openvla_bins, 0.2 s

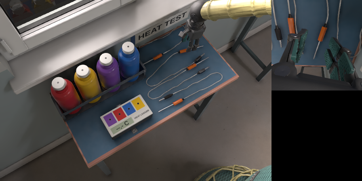R 264 -231 1297, 0 40 92, -29 -88 38, 50. Base. Camera 1195, 0 -40 -92

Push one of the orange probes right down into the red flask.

123 130 141 128 128 128 69 128 128 128
